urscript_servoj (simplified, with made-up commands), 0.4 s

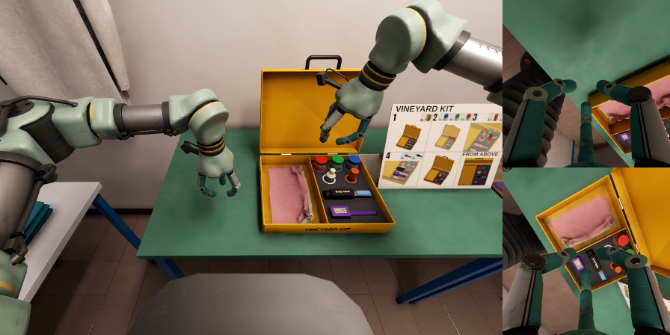R joints 102 46 -86 98 -111 103 -102, 532 -205 293, 13 23 -96, 56 -82 -12, 34, tips 0 -25 146, 22 13 146, -22 12 147. L joints 91 27 -93 107 -122 102 48, 466 81 159, 1 -4 -100, 100 1 0, 35, tips 0 26 146, 22 -13 147, -22 -13 147. Torso joints 402. Base. Head 0 46. Camera 107 -1 618, 69 0 -72, 0 -100 0
right: servoj([1.7818, 0.8026, -1.5071, 1.7148, -1.9299, 1.8033, -1.7874])
right: rq_move(194)
right: set_thumb([0.000, -0.025, 0.146])
right: set_index([0.022, 0.013, 0.146])
right: set_middle([-0.022, 0.012, 0.147])
left: servoj([1.5908, 0.4788, -1.6285, 1.8638, -2.1248, 1.7831, 0.8383])
left: rq_move(192)
left: set_thumb([0.000, 0.026, 0.146])
left: set_index([0.022, -0.013, 0.147])
left: set_middle([-0.022, -0.013, 0.147])
set_torso([0.402])
set_base([0.000, 0.000, 0.0000])
set_head([-0.0012, 0.8029])

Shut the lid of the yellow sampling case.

right: servoj([1.8174, 0.7357, -1.4215, 1.4482, -1.9764, 1.7422, -1.5123])
right: rq_move(193)
right: set_thumb([0.000, -0.025, 0.147])
right: set_middle([-0.022, 0.013, 0.147])
left: servoj([1.6367, 0.6235, -1.6550, 1.9674, -2.1092, 1.8161, 0.7804])
left: set_thumb([0.000, 0.025, 0.146])
left: set_index([0.023, -0.013, 0.147])
left: set_middle([-0.023, -0.013, 0.146])
set_base([0.000, 0.000, 0.0001])
set_head([0.0005, 0.8016])
